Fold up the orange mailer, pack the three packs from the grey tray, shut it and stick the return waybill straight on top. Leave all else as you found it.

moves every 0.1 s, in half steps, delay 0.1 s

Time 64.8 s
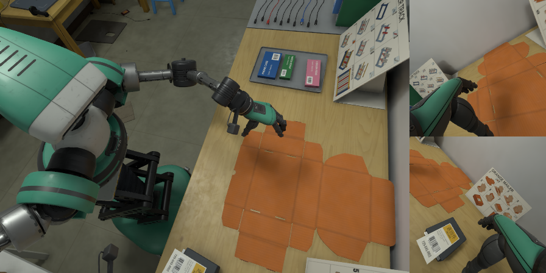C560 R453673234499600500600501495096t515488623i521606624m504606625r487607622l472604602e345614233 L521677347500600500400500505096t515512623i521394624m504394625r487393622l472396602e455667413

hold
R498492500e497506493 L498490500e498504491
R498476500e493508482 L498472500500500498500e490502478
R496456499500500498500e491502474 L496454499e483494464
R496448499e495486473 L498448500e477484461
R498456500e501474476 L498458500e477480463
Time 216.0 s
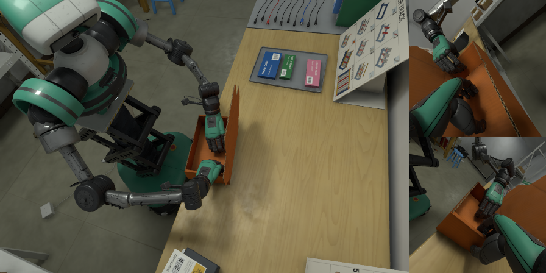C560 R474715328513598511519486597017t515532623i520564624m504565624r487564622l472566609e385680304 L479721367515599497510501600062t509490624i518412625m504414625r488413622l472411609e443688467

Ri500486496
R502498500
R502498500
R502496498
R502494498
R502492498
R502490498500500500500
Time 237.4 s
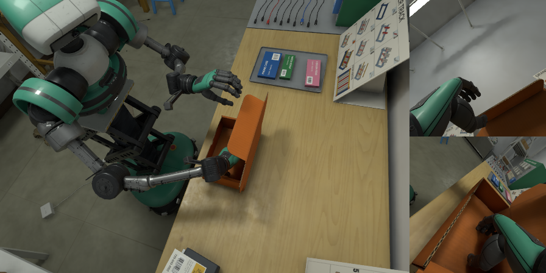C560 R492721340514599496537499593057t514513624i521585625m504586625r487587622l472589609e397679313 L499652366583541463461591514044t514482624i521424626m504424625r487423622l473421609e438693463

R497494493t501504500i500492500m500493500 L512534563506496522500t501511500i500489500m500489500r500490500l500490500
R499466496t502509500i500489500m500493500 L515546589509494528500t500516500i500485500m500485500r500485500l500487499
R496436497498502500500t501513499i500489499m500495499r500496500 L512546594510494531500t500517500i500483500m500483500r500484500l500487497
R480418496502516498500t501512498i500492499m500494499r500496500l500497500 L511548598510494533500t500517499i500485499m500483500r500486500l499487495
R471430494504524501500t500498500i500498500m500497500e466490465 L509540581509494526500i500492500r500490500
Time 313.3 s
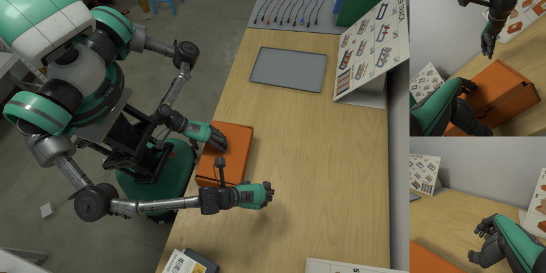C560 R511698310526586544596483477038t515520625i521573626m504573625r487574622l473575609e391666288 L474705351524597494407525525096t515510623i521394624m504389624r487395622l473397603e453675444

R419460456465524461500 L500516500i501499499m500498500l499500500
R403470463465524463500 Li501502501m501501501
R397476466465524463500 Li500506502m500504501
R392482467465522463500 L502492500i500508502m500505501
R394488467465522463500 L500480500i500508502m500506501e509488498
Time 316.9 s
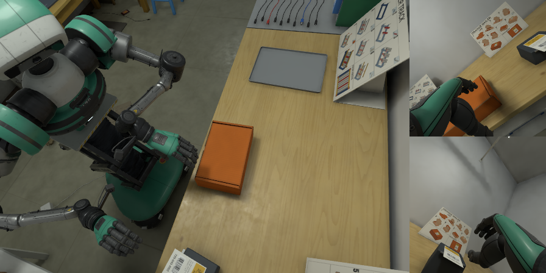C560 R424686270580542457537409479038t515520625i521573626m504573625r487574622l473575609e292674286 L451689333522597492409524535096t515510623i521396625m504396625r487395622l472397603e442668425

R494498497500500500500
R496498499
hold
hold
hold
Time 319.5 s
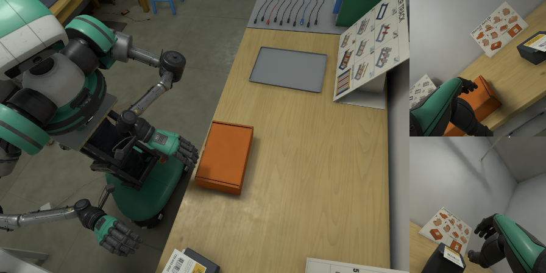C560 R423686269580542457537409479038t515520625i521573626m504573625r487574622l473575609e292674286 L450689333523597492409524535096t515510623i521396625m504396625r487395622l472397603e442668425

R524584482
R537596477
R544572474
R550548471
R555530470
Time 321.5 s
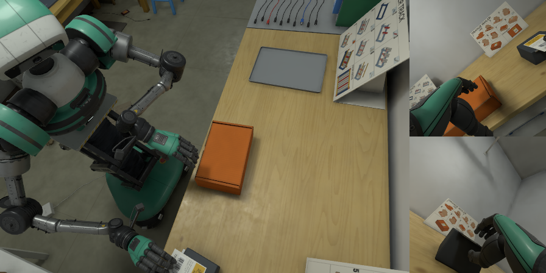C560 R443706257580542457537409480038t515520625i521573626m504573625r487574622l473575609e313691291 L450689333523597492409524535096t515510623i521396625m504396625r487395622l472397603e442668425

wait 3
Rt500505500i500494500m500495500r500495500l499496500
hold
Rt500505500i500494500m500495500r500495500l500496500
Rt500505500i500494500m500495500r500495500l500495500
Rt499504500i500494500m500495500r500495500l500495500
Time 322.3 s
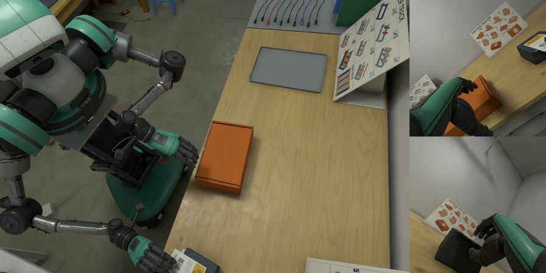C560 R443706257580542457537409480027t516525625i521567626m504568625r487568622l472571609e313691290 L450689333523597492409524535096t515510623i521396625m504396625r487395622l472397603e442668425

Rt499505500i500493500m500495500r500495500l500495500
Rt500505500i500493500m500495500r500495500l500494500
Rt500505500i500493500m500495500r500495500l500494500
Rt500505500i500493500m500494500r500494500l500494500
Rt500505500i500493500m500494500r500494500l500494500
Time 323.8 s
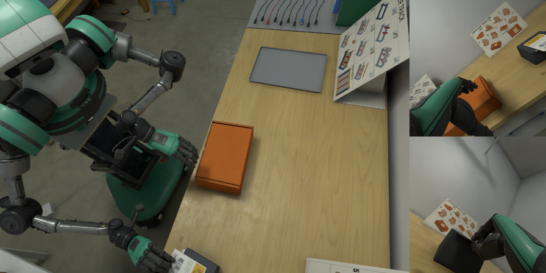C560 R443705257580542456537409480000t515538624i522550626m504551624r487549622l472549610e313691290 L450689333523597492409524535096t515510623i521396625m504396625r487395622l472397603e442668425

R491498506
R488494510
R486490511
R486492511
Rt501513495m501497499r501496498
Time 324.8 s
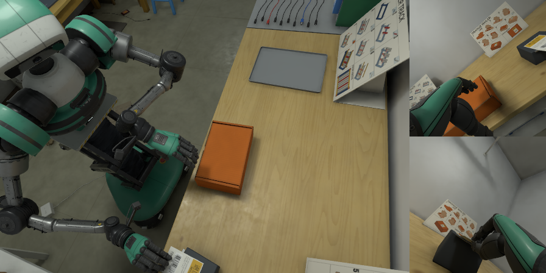C560 R441703259580542457537409480000t515538624i522549625m504551625r487549621l472549610e310690290 L450689333523597492409524535096t515510623i521396625m504396625r487395622l472397603e442668425

hold
hold
hold
hold
hold
hold
hold
hold
hold
hold
hold
Rt502514495i498492497m500499499r500498499
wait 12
R498492502 L521500516502514502500t500497501i500502500m500501500r500501500l500498499
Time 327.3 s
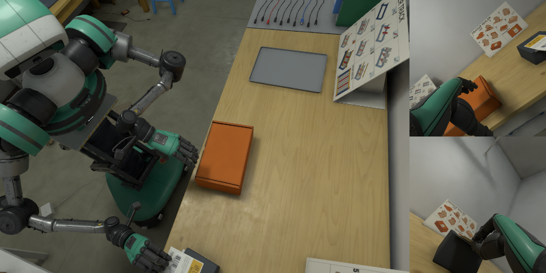C560 R441703259580542457537409480000t515538624i521549625m504551625r487549621l472549610e311690290 L450689333523597492409524535096t515510623i521396625m504396625r487395622l472397603e442668425

R495484503 L544500533506530503500t500489501i500509500m500507500r500506500l501502501
R493472505 L566502549507540503500t500484501i500513500m500512500r500512500l501507504
R490462508e486484489 L569502554507544505500t500487500i500513500m500512500r500511500
R489450506 L573500555507546505500t500489500i500513500m500512500r500511500
R489442504 L573500553507548505500t500488500i500513500m500512500r500512500l500506503
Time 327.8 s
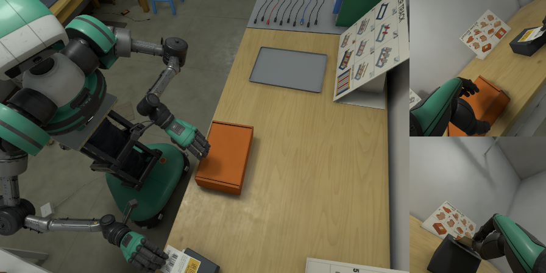C560 R439696260580542457537409480000t515539624i520549625m504552625r487547621l472549610e308687288 L464690344516598492425518563065t515493624i521414625m504410625r487409622l472403606e444665447

R489426504 L573500553507548505500t500485500i500513500m500512500r500512500l500509503
R489416506e483458470 L573500555507546505500t500488500i500512500m500512500r500512500l500509502e495466568
R491422506 L573500555507546505500t500491500i500512500m500512500r500512500l500510501
R495442507 L573500555507546505500t500492500i500511500m500512500r500512500l500512500
R500468510 L571500553507546505500t500491500i500505500m500512500r500513500l500512500
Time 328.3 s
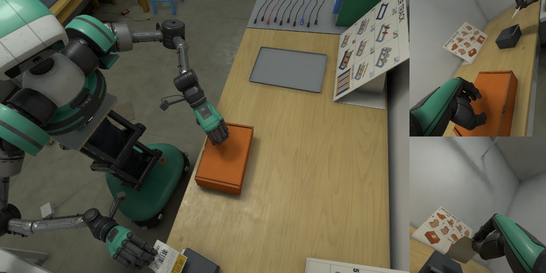C560 R437679261579543457537410480000t515539624i520549625m504552625r487547621l472549610e304679283 L482690357508599493455510589028t515475625i521434625m504430625r487429622l472419609e443658462

R503484515 L571502553507546505500t500492500i500505500m500505500r500506500l500512500
R508494520500498500500 L572502551507548505500t500496500m500505500r500506500l500512500
R511496527 L572500551507548503500t500500499i500501500m500501500l500510500
R515496536 L565500545506544503500t501495498i500503499m500504499
R518496542500498502500 L557502542506538503500t500498500i500501500m500501500
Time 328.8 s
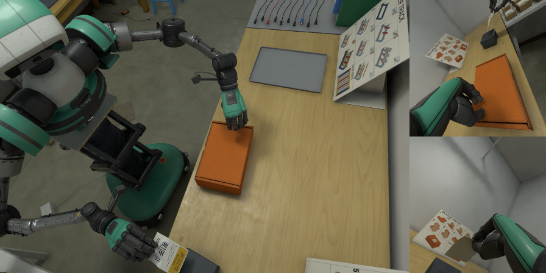C560 R439677267580543458538410480000t515539624i520549625m504552625r487547621l472549610e306680283 L499690370502600497493503600014t515468624i521439625m504438625r487438622l472436609e445656458

R523496549502496502500e525512499 L544500533506532503500t501495499i500503499m500501499
R528496554502494502500e530514502 L534500525504524501500t501492498i500504499m500501499
R531496561502494502500e535522507 L518500514t500502501i500499501m500500501
R534496566e540528512 L507500507502504500500m500499501
R536498574502494502500 L500500502i500497501
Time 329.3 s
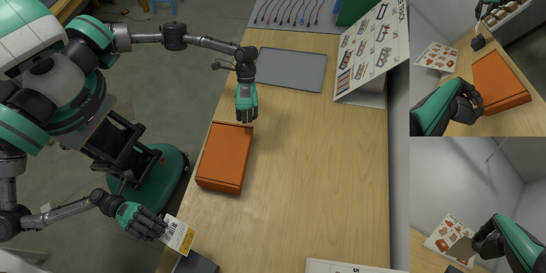C560 R446676281580545461540411480000t515539624i520549625m504552625r487547621l472549610e314685284 L506691376500600500510500600010t515465624i521440626m504439625r487439622l472437609e447654450

R542496579502494502500
R547498584501492504500
R552498590501492504500
R555498596501492504500e575532533
R558498601501492504500e580528538
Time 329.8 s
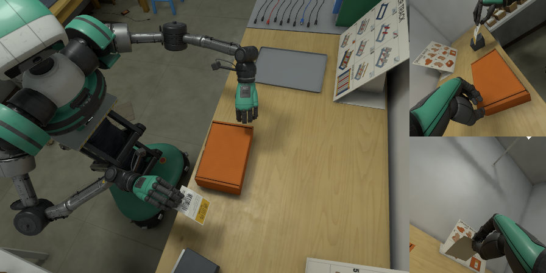C560 R458676303581547466544412482000t515539624i520549625m504552625r487547621l472549610e330694292 L506691376500600500510500600013t515467625i521439626m504439625r487439622l472437609e447653450

R561498608501492504500e585526547
R566498611503490505500e589522556
R571498618503490505500e592516563
R574498620503490505500e593508569
R577498627501490504500e595500576
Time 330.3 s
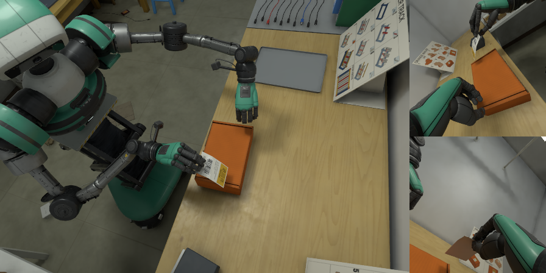C560 R472675328581551472548414484000t515539624i520549625m504552625r487547621l472549610e348698302 L506690376500600500510500600013t515467625i521439626m504439625r487439622l472437609e447653450

R576500623503490505500e587492576
R549500583502492502500
R520498534t504513495i500493497
R500500500
hold
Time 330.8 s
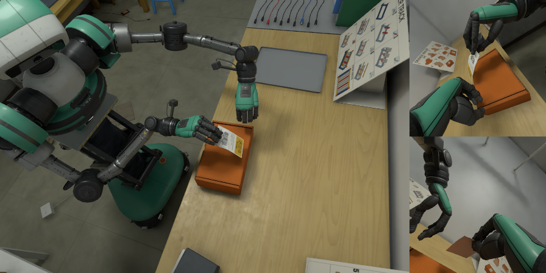C560 R485675349582553477551415486000t515539624i521549625m504552625r487547621l472549610e365697317 L506691376500600500510500600013t515467625i521439626m504439625r487439622l472437609e447653450

Ri499495498
hold
R500506500502502500500 L500500500
R498528498511510498500 L498500491
R496550497519516496500 L495498485
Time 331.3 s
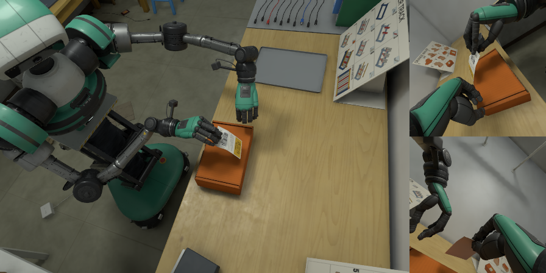C560 R484676349581553477551415485000t515539624i521548625m504552625r487547621l472549610e365698317 L506691376500600500510500600013t515467625i521439626m504439625r487439622l472437609e447653450

R498558498519514496500 L494498480
R498552500511508496500 L494498480
R492542500 L494500478
R483534505 L494500478
R478530506 L494500478
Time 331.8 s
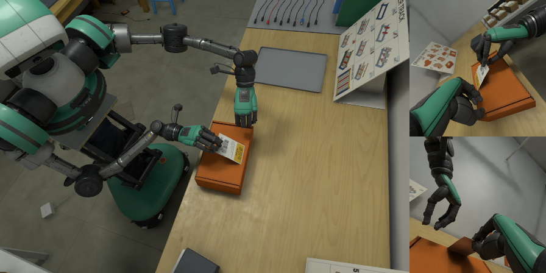C560 R483688348581553476547416472000t515539624i521548625m504552625r487547621l472549610e361701323 L505691371500600500510500600013t515467625i521439626m504439625r487439622l472437609e448654447

R480530506e483506493 L491500474
R483532505 L482506437
R485532503 L470514402e504500440
R487532502 L469522398e500500437
R492524500 L476526422
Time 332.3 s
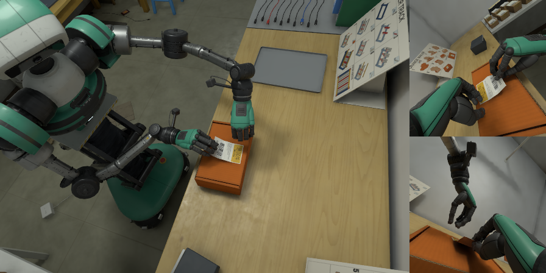C560 R479696350581553476547416472000t515539624i521548625m504552625r487547621l472549610e357703323 L501693356499600500510500599013t515467625i521439626m504439625r487439622l472437609e448654439

R496512501 L485528450
L488530465
L494528480
L496526487
L499520496
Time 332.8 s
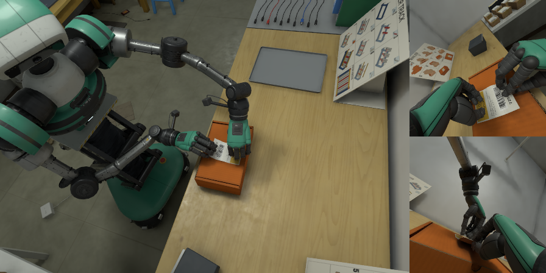C560 R478699350581553476547416472000t515539624i521549625m504552625r487548621l472549610e355704323 L498700345500600500510500600013t515467625i521439626m504439625r487439622l472437609e447656430

L498516500
L500510502
Rt503513495r501498499
hold
hold
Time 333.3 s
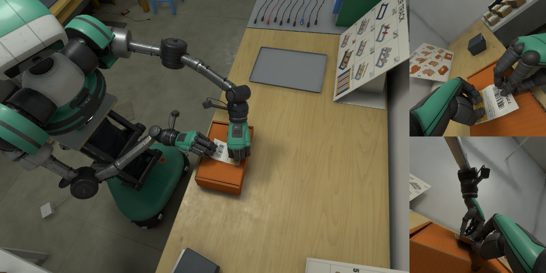C560 R478699350581553476547416472000t515539624i521549625m504552625r488547621l472549610e355704322 L497702345500600500510500600013t515467625i521439626m504439625r487439622l472437609e447657429

hold
R502500500 Lm500501500
hold
hold
R502500500t501507498i500498499m500499500r500499500
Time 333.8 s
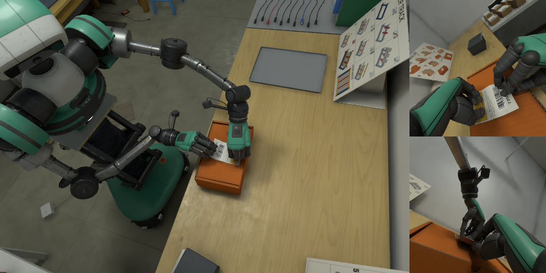C560 R478699350581553476547416472000t515539624i521549625m504552625r488547621l472549610e355704323 L497702345500600500510500600012t515467624i521439626m504440625r487439622l472437609e447657429

Rt500501500i500501500m500500501r500500501 Lt500501500
Rt500499500m500501500r500501500l500501500 Lm499500501
Rt500499500i500502501m500502500r500502499l500502500
Rt501498499i500503501m500503499r500503499l500503500 Lm499499501
Rt501498500i500505501m500504500r500503500l500504500
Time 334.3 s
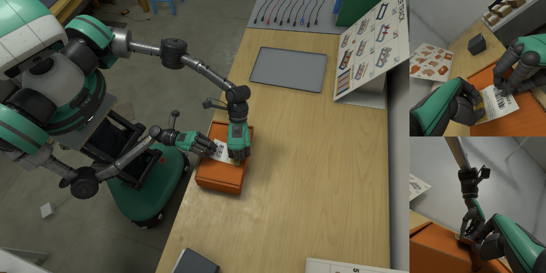C560 R478699350581553476547416472000t514536624i521549625m504554625r488549620l473551610e355704323 L497702344500600500510500600012t515467624i521439625m503441625r487439622l472437609e447657429

Rt501492500i500513501m500508500r500512501l499511500 Lt500501500m500498501
Rt501491501i500509500r500512501l499512500
Rt501491500i500510499l500508500 Lm501497501
Rl501505500 Li500499500
Ri500503500
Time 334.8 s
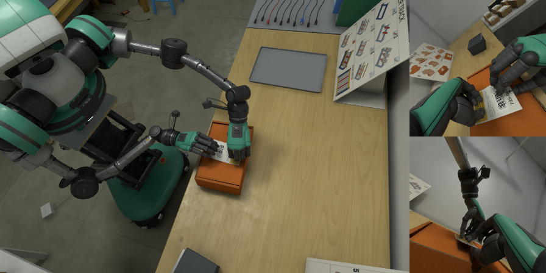C560 R478699350581553476547416472019t514527624i521561625m504562625r488562622l472563610e355704323 L497702344500600500510500600013t515468624i521439625m504440625r487439622l472437609e447657429

Lt499500500m500497501
Rt501499500
Rt501500500
Rt501501501 Lm499497501
hold
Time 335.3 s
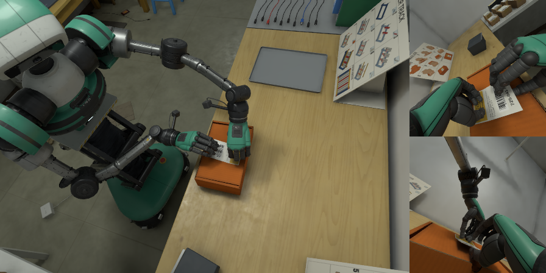C560 R478699350581553476547416472022t515525624i521562625m504562625r488563622l473565610e356704323 L497702345500600500510500600013t515467624i521439625m504440625r487439622l472437609e447657429

Rt500502501
Rt500502500 Lm500497501
R498500500
R494500501t500501500
R487498504 Li499500500
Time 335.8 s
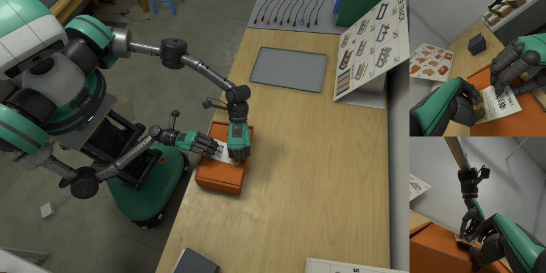C560 R478699350581553476547416472020t516527625i521562625m504562625r488563622l473565610e355704323 L497702345500600500510500600013t515467624i521439625m504439625r487439622l472437609e447657429

R478496508t499502499
R462488505 Lt499500501m500498502
R446478496
R449474468 Li501500500
R468478435 Lt497502500
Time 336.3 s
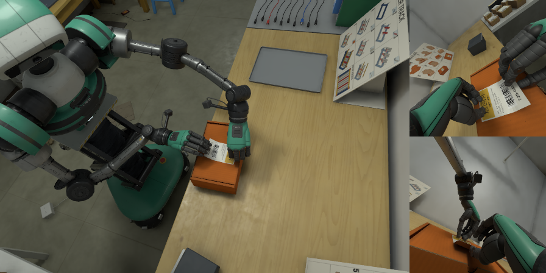C560 R470696350581553476547416472018t515529624i521562625m504562625r488563622l473565610e350705321 L497701345500600500510500600012t516466625i520439625m504438626r487439622l472437609e447657429

R496488416499498506500t500501500e479486441
R511496421499496514500t500502500e495480440 Lm500499500
R530506430498490530500e518470440
R549516436497484546500e544456439
R548520454498486542500e546456452 Lt497502500
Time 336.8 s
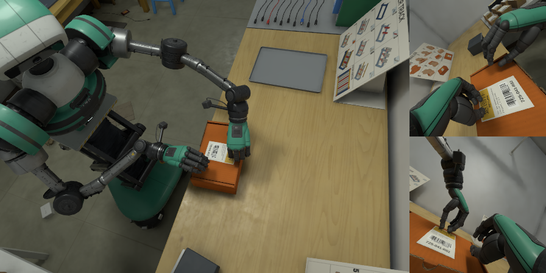C560 R471696332574564479559423475016t515531624i521562625m504562625r488563622l473565610e346702308 L497701345500600500510500600013t515466624i521439625m504438625r487439622l472437609e447657429

R527526479499492524500e525478478
R507530497e502498498 L497508504m500500501
R500526502 L493508505t497502500
R500516502 L484508507
R500514500t500498501 L474508509t500503501
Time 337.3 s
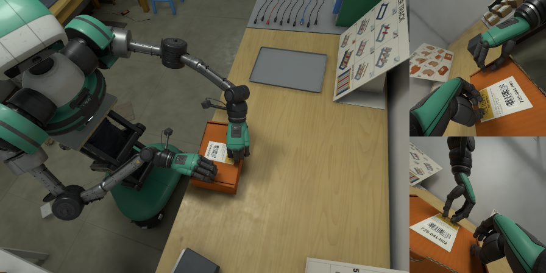C560 R475701328565574482571433479012t515535623i521562625m504562625r488563622l473565610e352697302 L496701345500600500510500600013t513467624i521439625m504439626r487439622l472437609e447657431

R502512500t500495502 L461510513t501502501
Rt500493502 L452510515m501499500
Rt500491503 L446510516
Rt500489503 L442512515
Rt500488503 L440512515e495508546
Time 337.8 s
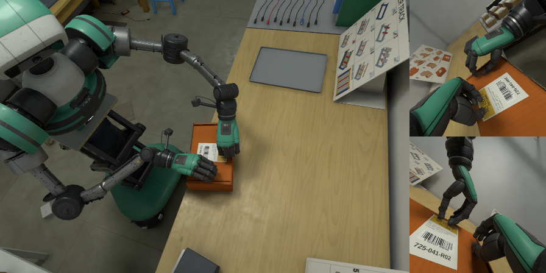C560 R475702328565574482571433480009t515537623i521562625m504562625r488563622l473565610e351697302 L488701348501600500509500600012t516467624i521439625m503439626r487439622l472437609e447660440

Rt500487503 L440512513
Rt500486503 L449512512m502499500
Rt500485503 L457512510
Rt500484503 L476512508t500504501
Rt499483503 L487512506t502504501
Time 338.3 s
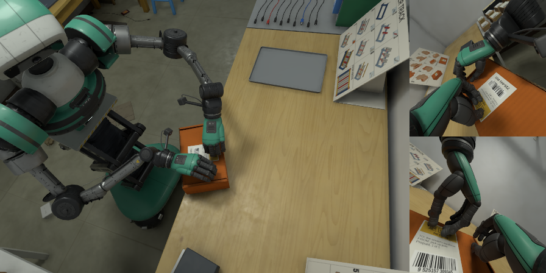C560 R475701328565574482571433479010t516536623i521562625m504562625r488563622l473565610e351697302 L476702351501600500510500600012t511466624i521439625m505439625r487439622l472437609e445661449

Rt499482503 Lt504504501
R502514498t499482503 L497512504t505504501
Rt499481503 Lt506504501m499500500
Rt499480503
Lt506503501
Rt499479503 Lm499501500
R504516499t499478503 L504512501t505502501
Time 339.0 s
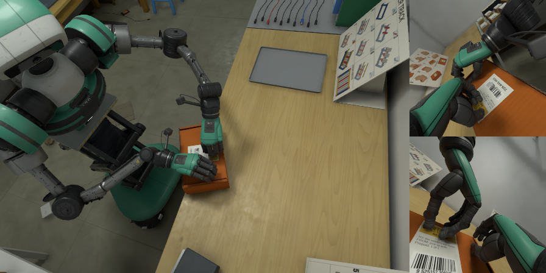C560 R475701328565574482571433479012t516535623i521562625m504562625r488563622l473565610e352697302 L475702351500600500510500600014t514468624i521439625m504439625r487439622l472437609e445661450

R509516498 L510512500t505502501
R515516495t498477503 L519512498
R522518494 L529512496
R528520493 L538512491t500502501
R532524492t499480502 L547512491500500500500t497501501
